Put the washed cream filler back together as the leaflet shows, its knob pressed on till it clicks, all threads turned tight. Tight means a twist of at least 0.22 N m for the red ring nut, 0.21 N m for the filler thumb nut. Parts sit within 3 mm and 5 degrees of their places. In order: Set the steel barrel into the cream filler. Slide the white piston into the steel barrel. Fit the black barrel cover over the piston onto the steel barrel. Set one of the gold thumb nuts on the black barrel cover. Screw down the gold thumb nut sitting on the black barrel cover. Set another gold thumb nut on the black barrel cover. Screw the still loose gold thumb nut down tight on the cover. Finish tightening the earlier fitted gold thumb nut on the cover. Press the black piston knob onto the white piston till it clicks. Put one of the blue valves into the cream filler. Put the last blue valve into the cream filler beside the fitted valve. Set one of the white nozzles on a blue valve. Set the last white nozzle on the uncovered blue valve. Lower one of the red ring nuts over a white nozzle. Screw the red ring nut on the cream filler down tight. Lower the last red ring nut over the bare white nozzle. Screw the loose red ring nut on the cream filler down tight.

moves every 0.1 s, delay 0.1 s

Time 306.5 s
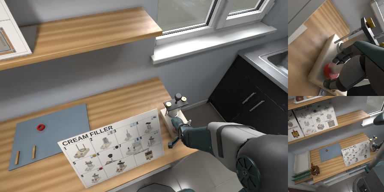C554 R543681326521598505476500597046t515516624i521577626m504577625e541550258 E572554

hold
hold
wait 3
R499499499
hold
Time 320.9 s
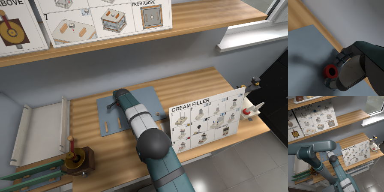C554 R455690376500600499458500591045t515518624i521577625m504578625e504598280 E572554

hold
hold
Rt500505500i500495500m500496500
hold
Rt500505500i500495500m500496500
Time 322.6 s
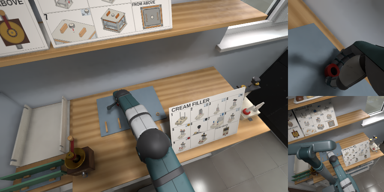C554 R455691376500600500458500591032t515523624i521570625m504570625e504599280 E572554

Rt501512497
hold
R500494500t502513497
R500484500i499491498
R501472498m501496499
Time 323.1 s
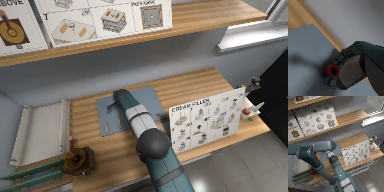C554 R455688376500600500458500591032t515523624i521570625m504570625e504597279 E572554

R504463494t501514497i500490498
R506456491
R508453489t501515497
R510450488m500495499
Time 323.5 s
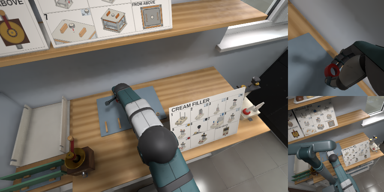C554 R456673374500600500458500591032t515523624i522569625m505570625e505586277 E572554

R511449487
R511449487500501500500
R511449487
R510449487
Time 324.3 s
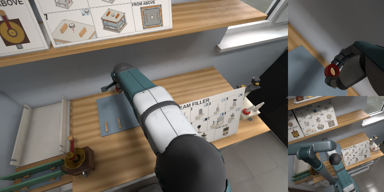C554 R465634364499600501460499592032t515523624i522569625m504570625e514557262 E572554

R502491498
hold
hold
R500500499
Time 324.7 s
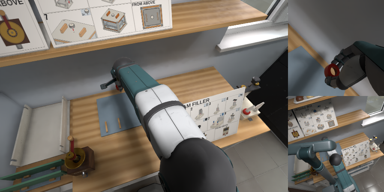C554 R465630363500600500460500592032t515523624i522569625m504570625e515555259 E572554

hold
hold
B502500499
B508500495
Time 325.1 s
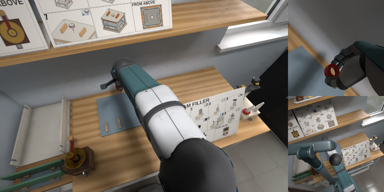C554 R465630363500600500460500592032t515523624i522569625m504570625e515555259 E572554

B517500489
B526500483
B535499477
R501500500 B543499472
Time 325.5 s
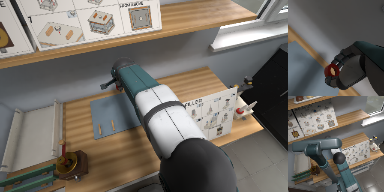C554 R466630363500600500460500592032t515523624i522569625m504570625e513555259 E572554

R502500500 B551498468
B558498464
B563498461
R501499500 B567498459
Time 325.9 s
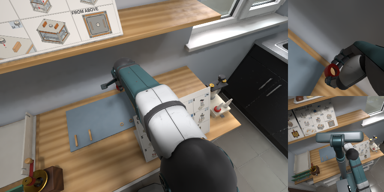C554 R466630363500600500460500592032t515523624i522569625m504570625e511555258 E572554

B571497455
B573497454
B573497455
B573497455
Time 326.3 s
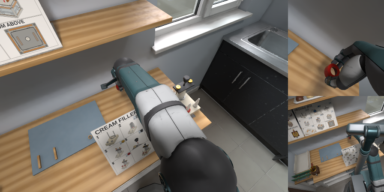C554 R466630363500600500460500592032t515523624i522569625m504570625e510555258 E572554

Rt502515497i499489497m500495498 B572497455
R501500500500500500500 B570497457
B565497459
R499499499 B560498463
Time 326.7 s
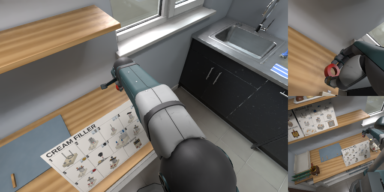C554 R466630363500600500460500592032t516523624i522569625m504570625e510555258 E572554

B554498468
B547498471
B539499475
R499500499 B530499483
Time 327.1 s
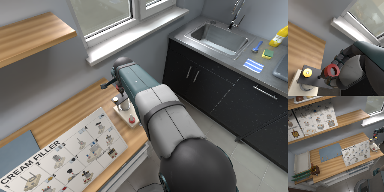C554 R465630363500600500460500592032t516523624i522569625m504570625e512555258 E572554

R497500498 B522499488
B512499492
hold
hold
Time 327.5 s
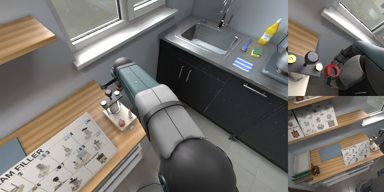C554 R465630363500600500460500592032t516523624i522569625m504570625e514555259 E572554

hold
hold
hold
hold
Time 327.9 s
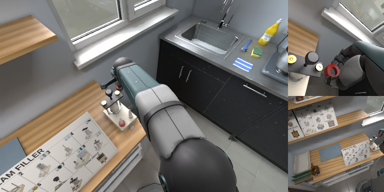C554 R465630363500600500460500592032t516523624i522569625m504570625e515555259 E572554

hold
R504509494
R509520489
R513531483500501500500
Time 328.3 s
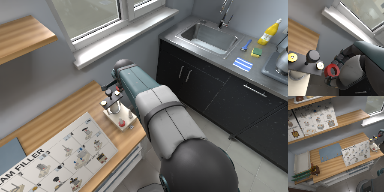C554 R466633361500600500460500592032t516523624i522569625m504570625e515555259 E572554

R515538479
R517541477500501500500
R516540478500501500500
R513531482
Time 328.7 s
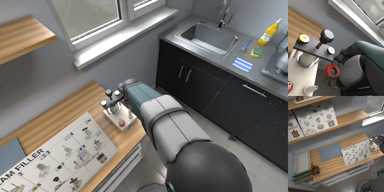C554 R473648353500600500461500592032t516523624i522569625m504570625e517552257 E572554

R510522488
R505511494
hold
R500500499
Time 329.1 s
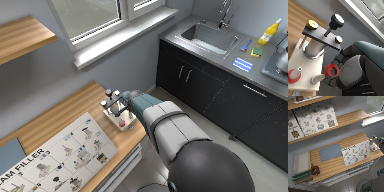C554 R476656349500600500462500592032t516523624i522569625m504570625e517552257 E572554

hold
R501501500
R501510500
R500521500
R500529500
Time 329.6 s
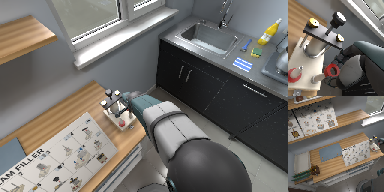C554 R476659349500600500462500592032t516523624i522569625m504570625e517553258 E572554

R500531500
R500529500
R500527500
R500523500
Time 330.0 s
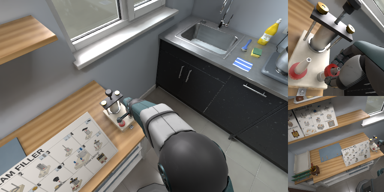C554 R476671349500600500462500592032t516523624i522569625m504570625e515558263 E572554

R501520500
R501515500
R500511499
R500506499
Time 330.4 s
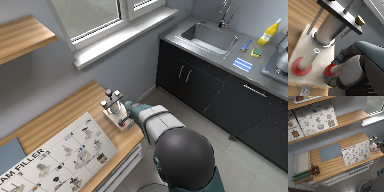C554 R476679349500600500462500592032t516523624i522569625m504570625e514563266 E572554

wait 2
Rt501512497i499492498m500497499
Rt500504500i500497500m500499500
Rt500499500i500501500m500501500
Rt500496500i500503500m500503500
Rt500495500i500505500m500505500
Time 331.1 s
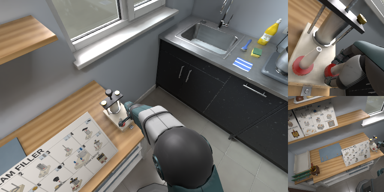C554 R476680349500600500462500592034t515522625i522571626m504571625e513564267 E572554

Rt500494500i500506500m500507500
Rt500496500m500504500
hold
hold
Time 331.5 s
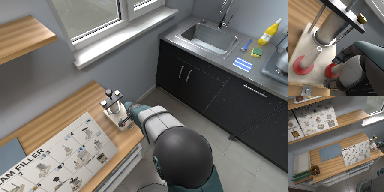C554 R476680349500600500462500592046t515516624i522577626m504578625e513564267 E572554

hold
R501500501500501500500
R507500503500502500500
R512501507500503500500
R508500514
R500500517
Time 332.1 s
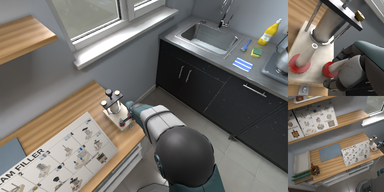C554 R478680350500600500464500593046t515516624i522577626m504578625e514564268 E572554

R491500506500499500500
R485500493500497500500t500503500
R479500493500496500500t502506500
R476500496501496500500t505507500
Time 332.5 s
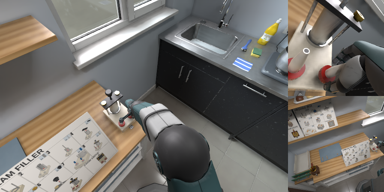C554 R476680352500600499463501593051t511511624i522578626m504578625e513566269 E572554

R485500481501497501500t505509500
R500499464500498501500t504512500
R515499478500501500500t501504500
R523499505500504500500t499499500
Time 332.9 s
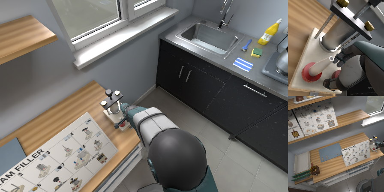C554 R471680344500600500459500591045t516518624i522578626m504578625e511563265 E572554

R531502513499506500500m499494499
R534501508499506500500m499492499
R515500516i499496500m500494500
R491500528500500500500t500499500i498491499m500499500
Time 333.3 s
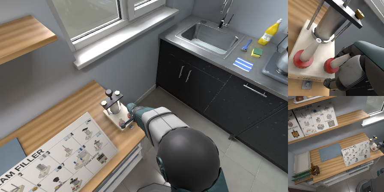C554 R481680346500600500465500594049t515517624i522584626m504578625e516561266 E572554

R479501519500498500500i499496500m500501500
R480501498500496500500
R479499493501496500500i500501500
R476500496501496500500t506507500
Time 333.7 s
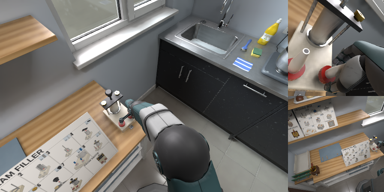C554 R476681352500600500463500593051t510511624i521576625m504577625e513566268 E572554

R486500482500497500500t506508500
R501500464500498500500t504511499
R515498477500501500500t501504500
R523499505500505500500t499499500
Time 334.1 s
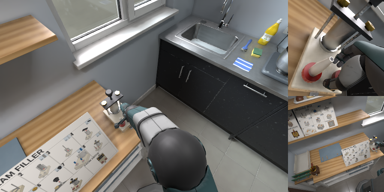C554 R471681344500600500459500591045t517517624i521577625m504577625e511563265 E572554

R532502514499507500500
R535501508500506500500t498498500m499492499
R516500516m499494499
R491500528i500492500m500499500
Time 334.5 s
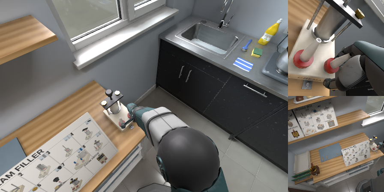C554 R481680346500600500465500594049t516517624i521584625m504578625e516562266 E572554

R479501519499498500500i500496500
R480501498500496500500i500499500
R479498493501496500500m500501500
R476499496501496500500t507506500
